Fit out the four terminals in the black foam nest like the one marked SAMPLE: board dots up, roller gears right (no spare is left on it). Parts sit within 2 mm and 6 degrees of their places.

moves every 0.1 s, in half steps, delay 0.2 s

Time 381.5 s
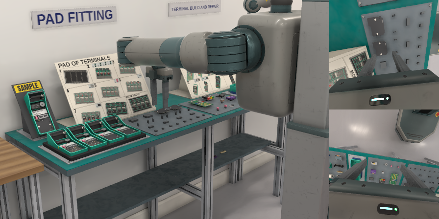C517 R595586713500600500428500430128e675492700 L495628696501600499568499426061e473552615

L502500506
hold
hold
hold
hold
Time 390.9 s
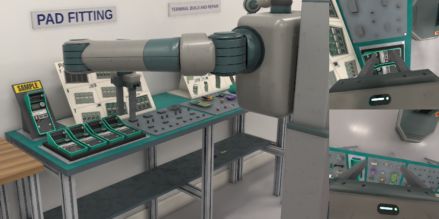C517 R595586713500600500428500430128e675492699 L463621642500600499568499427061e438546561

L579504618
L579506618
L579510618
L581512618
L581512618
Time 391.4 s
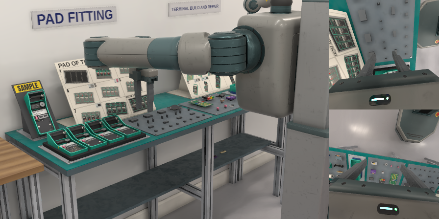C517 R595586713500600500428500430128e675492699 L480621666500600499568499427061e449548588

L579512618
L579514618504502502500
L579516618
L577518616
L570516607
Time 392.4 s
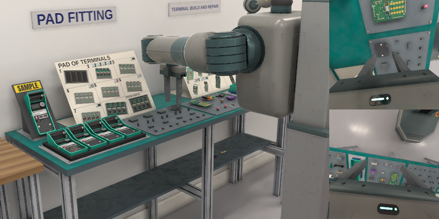C517 R595586713500600500428500430128e675492699 L510628712500600499568499427061e494552629

hold
hold
hold
L500496496
hold
hold
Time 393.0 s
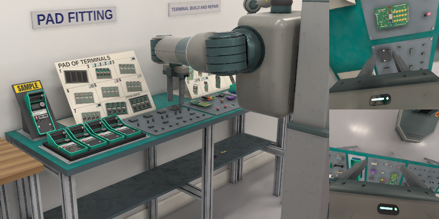C517 R595586713500600500428500430128e675492699 L512629716500600500568500426061e500553631

hold
hold
hold
hold
L500498494
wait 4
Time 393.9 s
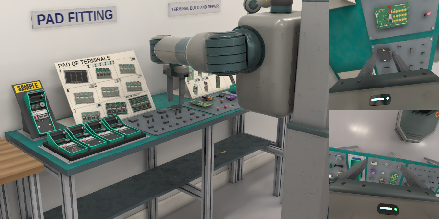C517 R595586713500600500428500430128e675492699 L512629716500600500568500426061e499553631

L500510498
L500522498
L500530498
L500528498
hold
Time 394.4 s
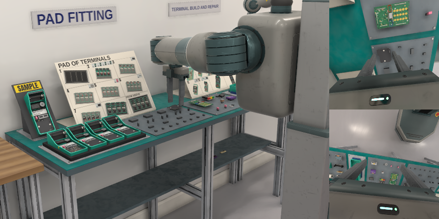C517 R595586713500600500428500430128e675492699 L512631716500600500568500426061e500554631

L500508496500500500500
L500500496
hold
hold
hold
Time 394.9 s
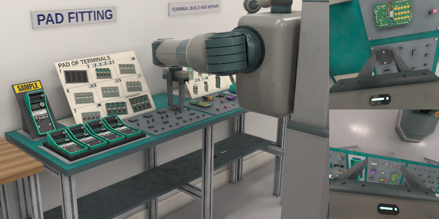C517 R595586713500600500428500430128e675492699 L512634716500600500568500426061e501556631

L500498496500498500489
hold
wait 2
L502490496500502500496
L502478496
L491468483
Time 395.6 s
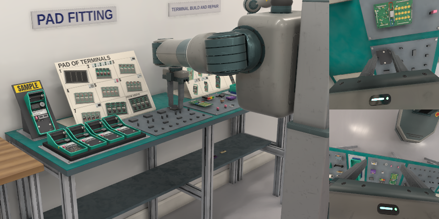C517 R595586713500600500428500430128e675492699 L512634716500600500568500427054e501556632

L473466458
L452468429
L435472405
L425472389
L421472382
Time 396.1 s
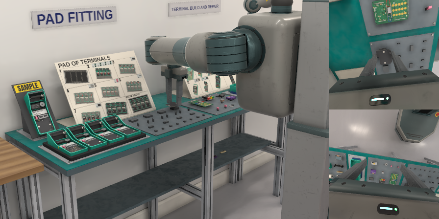C517 R595586713500600500428500430128e675492699 L509630711499600500568501426053e492553628

L421474380
L421476380
L421476380
L419478380
L419478380
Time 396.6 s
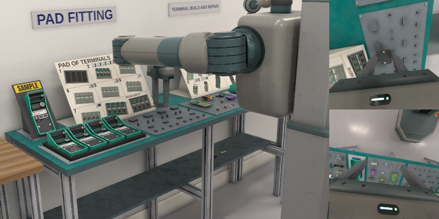C517 R595586713500600500428500430128e675492699 L493625689499600501568501426053e466550608

L419480380
L419480380e431480385
L419482380
L419484380
L421488380
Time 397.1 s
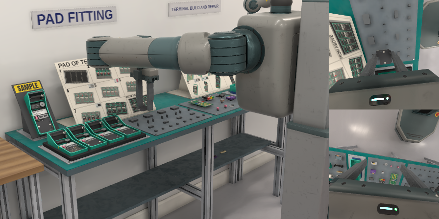C517 R595586713500600500428500430128e675492699 L477621666500600501568501426053e448547585

L419492380
L419500380
L419504380
L419508382500498500500
L419510382
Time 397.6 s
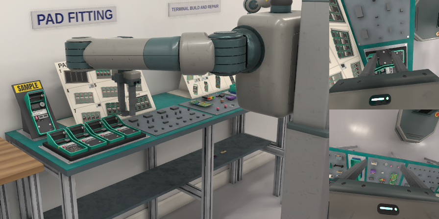C517 R595586713500600500428500430128e675492700 L460619642500600500568500426053e438545560

L421512382
L421514382e497500380
L421514382e501494388
L419514382e507498387
L419516382e512504389
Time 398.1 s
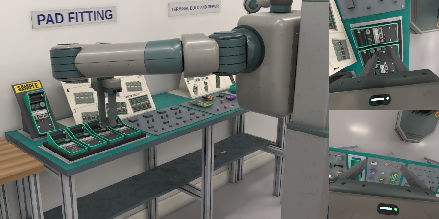C517 R595586713500600500428500430128e675492700 L444621619500600501568501427053e435546534

L423516388e514504401
L430516397e516504415
L443512416498500500500e513500437
L459510437
L475506460
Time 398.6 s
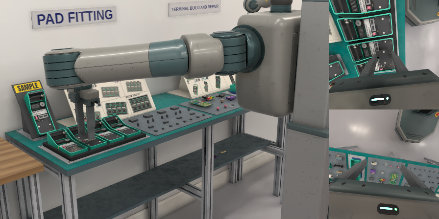C517 R595586713500600500428500430128e675492700 L428625596500600501568500427053e437546511

hold
L495500490
hold
hold
hold
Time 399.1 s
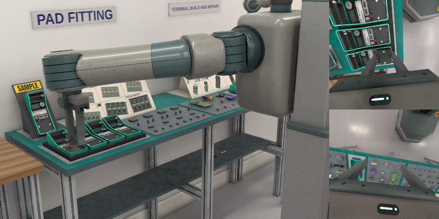C517 R595586713500600500428500430128e675492700 L422626587500600500568500427053e438546505

L502498500
hold
L502498502
L502498502
L502498502
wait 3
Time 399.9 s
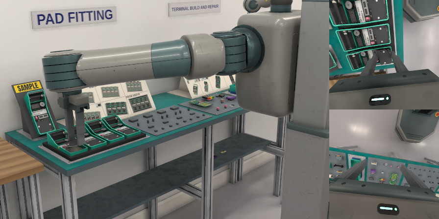C517 R595586713500600500428500430128e675492700 L422626588500600500568500427053e438546505

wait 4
L502506498
L502512498
L502520498
L502520498
L502518498
L502512498
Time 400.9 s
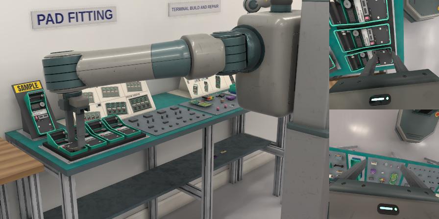C517 R595586713500600500428500430128e675492700 L422629588500600500568500427053e438546505

hold
L500502500
hold
hold
hold
